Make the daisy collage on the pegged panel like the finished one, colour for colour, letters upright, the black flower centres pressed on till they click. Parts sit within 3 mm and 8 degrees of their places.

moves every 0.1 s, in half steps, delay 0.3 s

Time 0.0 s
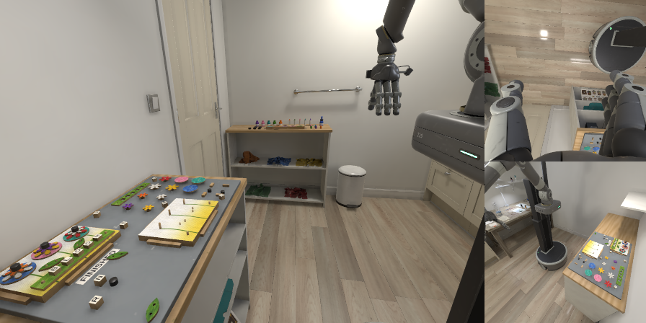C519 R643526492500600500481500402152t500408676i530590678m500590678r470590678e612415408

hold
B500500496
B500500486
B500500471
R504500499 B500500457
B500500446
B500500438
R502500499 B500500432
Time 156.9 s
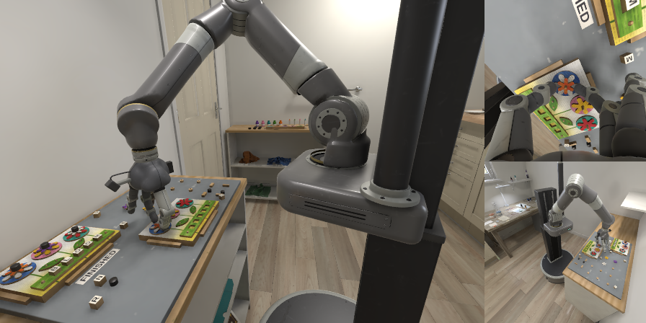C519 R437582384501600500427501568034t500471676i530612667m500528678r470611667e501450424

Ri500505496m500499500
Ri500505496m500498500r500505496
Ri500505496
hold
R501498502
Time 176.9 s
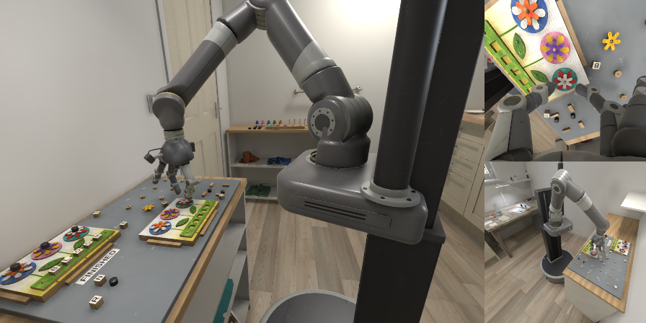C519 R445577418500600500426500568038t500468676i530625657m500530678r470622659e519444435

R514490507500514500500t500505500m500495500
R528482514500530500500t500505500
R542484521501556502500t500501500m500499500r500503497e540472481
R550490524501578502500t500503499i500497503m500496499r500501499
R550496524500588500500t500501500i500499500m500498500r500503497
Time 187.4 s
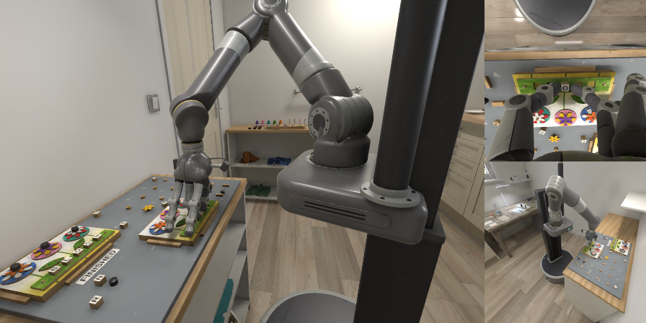C519 R463583396499600497472496404019t500478675i530614666m500521678r470610669e522450446

Rt500496501
Rt500496501
R499490503
R494472507
R482462523t500501501i500504497m500501500r500505496
R463464546500504500500t500502500i500507494r500510493
R442476568500506500500i500507494r500511491
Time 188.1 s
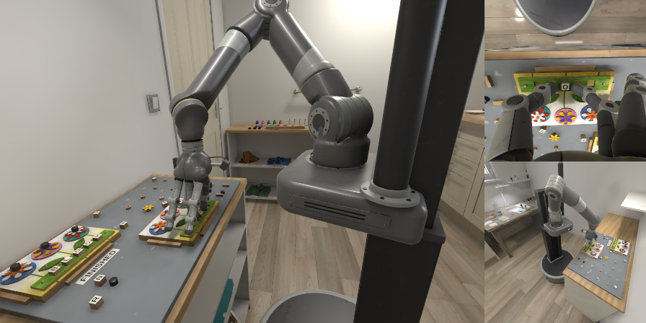C519 R463581397499600497472497404026t500473676i530614666m500522678r470610669e523449446

R430488585500508500500r500509493e491528530
R422496592500510500500i500505496r500506495e482536534
R421500595500510500500t500501500e477536527
R423502594503510501500i500505496r500501499e472536521
R421500595503510501500i500504496
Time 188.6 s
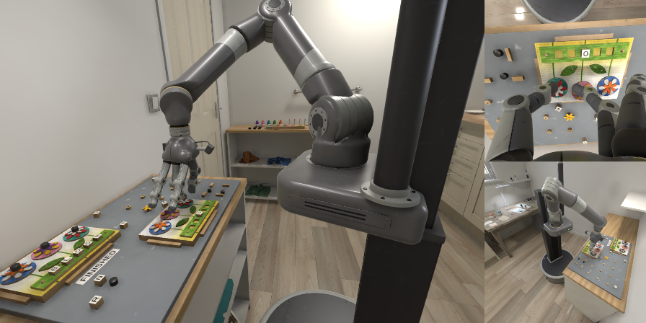C519 R447574417499600496466496406026t500474676i530619662m500523678r470623658e525453452

R420500593501510502500r500501499
R420500593501512502500r500502498
R421500595503512501500e457546512
R421500595503510501500e454552509
R421500595503510501500e450556504
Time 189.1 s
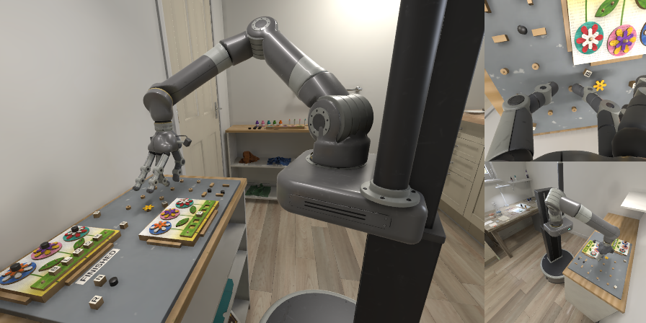C519 R428574440499600496458496409025t500475676i530624657m500523678r470623659e518462457

R422500591503510501500
R426502586502508504500r500503497
R432506580502506504500
R445514565503506501500
R457524547
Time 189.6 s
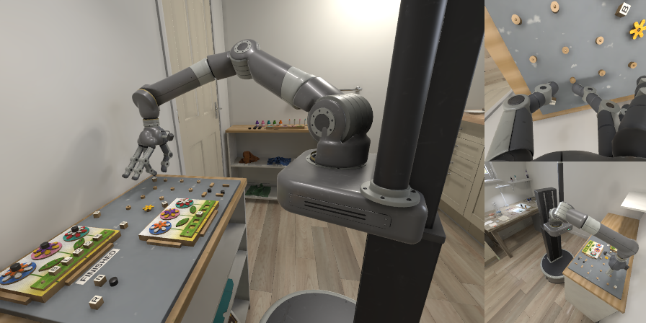C519 R407574467499600496449496414025t500475676i530625657m500523678r470623659e504477458

R470530531503502501500
R485528515
R494520507
hold
hold
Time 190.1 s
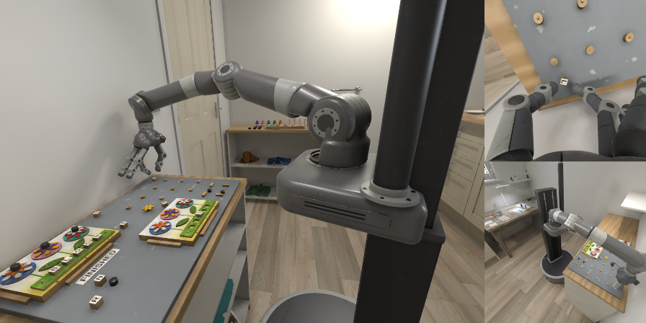C519 R396580481499600496446496416025t500475676i530625657m500523678r470622659e490493454

hold
hold
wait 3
R501510497
R501520497
R502524499
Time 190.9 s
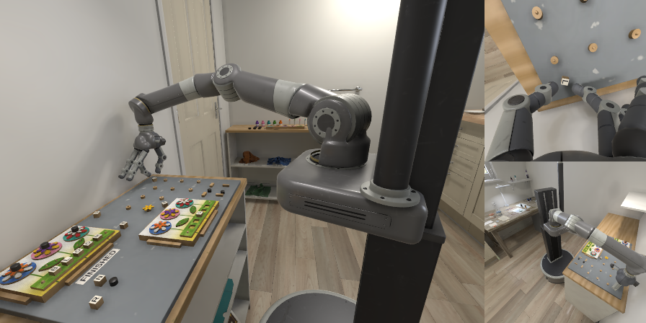C519 R395582481498600497446497416025t500475676i530625657m500523678r470622659e489495454

R500522500
R500518500
R500512500
R500506500
hold
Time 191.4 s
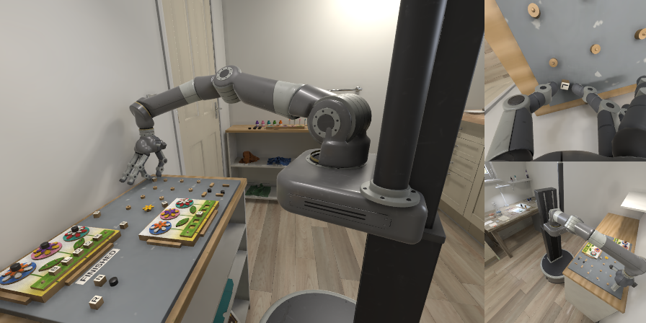C519 R396586481498600497446497416025t500475676i530625657m500523678r470622659e489497455

hold
hold
Rt500505500m500495500r500502498
hold
Rt500505500m500495500
Rt500505500m500495500
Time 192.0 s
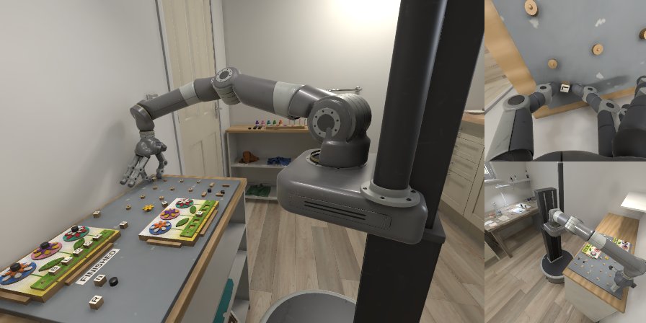C519 R396588481498600497446497416025t500475676i530625657m500523678r470622659e489498455

Rt500505500m500495500
Rt500501499m500497499
Rt500503498i500495504m500494497r500500499
Ri500493506r500497502
Rt500505499i500492506m500493498r500496503
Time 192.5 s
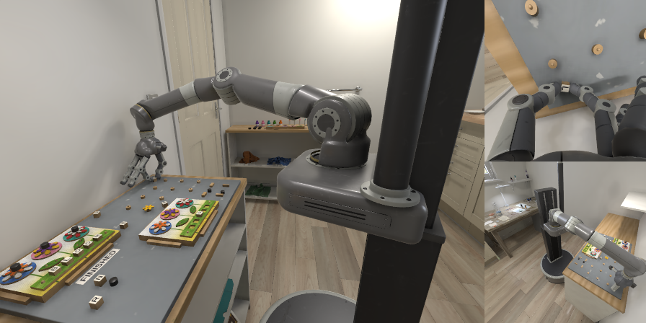C519 R396588481498600497446497416013t500481676i530625657m500517679r470621660e489498455

Rt500505499i500492506r500498501
Ri500492506r500501500
hold
Ri500493504r500502498
Ri500494504r500499501
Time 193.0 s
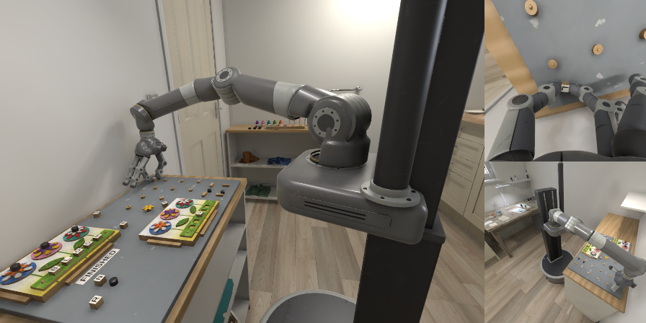C519 R396588481498600497446497416012t500481676i530615665m500516678r470612668e489498455

Rr500496503
hold
Rr500500499
Rr500501499
Rr500499500
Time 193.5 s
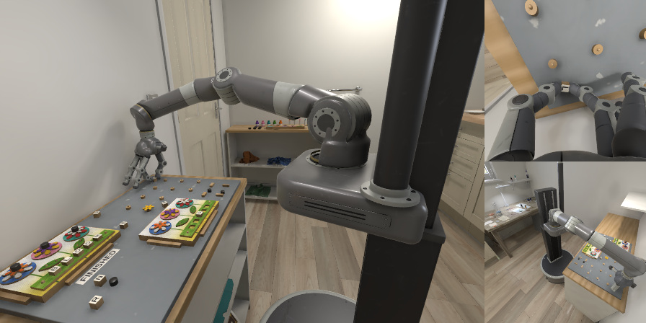C519 R396588481498600497446497416012t500481676i530606670m500517678r470611668e489498455

Rr500495503
hold
hold
Ri500504498r500504498
Rr500504498
Ri500504498r500503498
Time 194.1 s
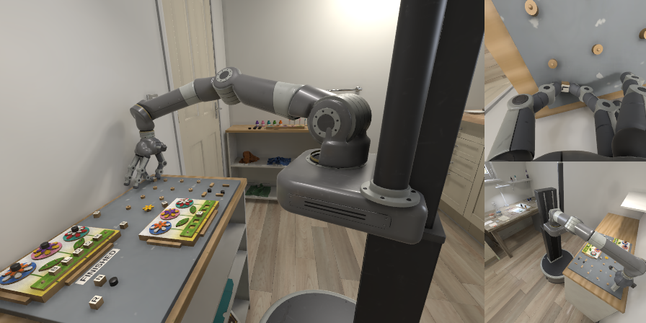C519 R396588481498600497446497416012t500481676i530606671m500517678r470607670e489498455

Ri500503498r500503498
Ri500502498
Ri500501499r500503498
Ri500503498r500503498
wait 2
R500484500
R502466499501502502500
R507446491e516466506
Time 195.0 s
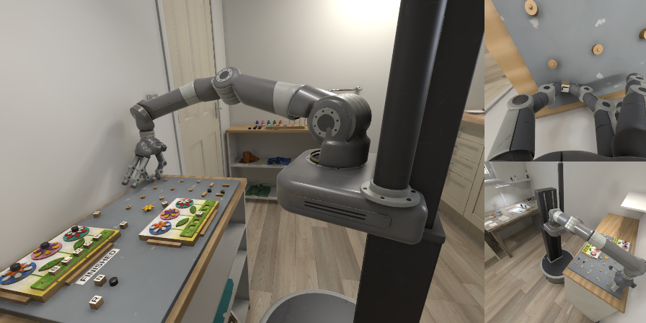C519 R396588481498600497446497416012t500481676i530614666m500517678r470616665e489498455

R515438480500504500500
R531452461499510498500
R546472441499516498500
R555484426500522500500
R564492416500528500500e558434508
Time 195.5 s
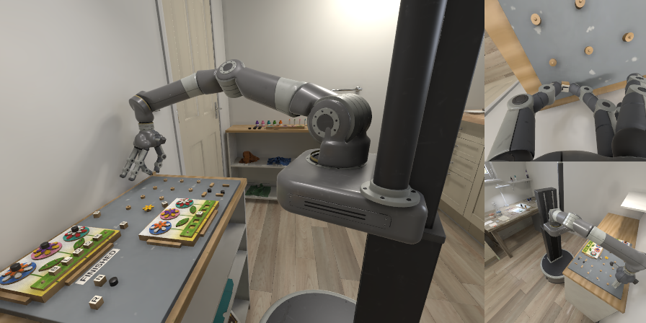C519 R397578479497600498444496417012t500481676i530614666m500517678r470616665e493490456

R571498406497532499500
R573500403497536499500
R573500401497538499500
R574500398497540499500e538444477
R574500400499542498500e534446472
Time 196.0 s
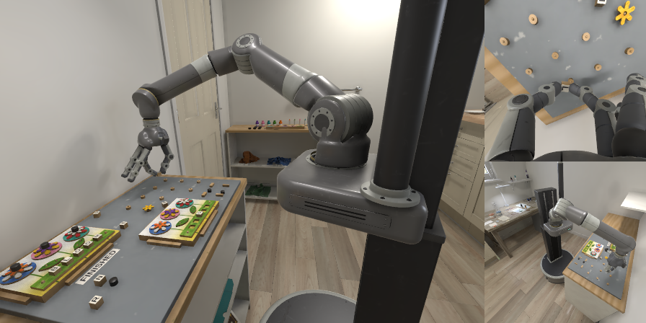C519 R414574455497600499424497435012t500481676i530614666m500517678r470616665e510467456

R575498400499542498500e529446466
R573500403497540499500
R573500403497540499500
R573500403499538498500
R573500401499536498500
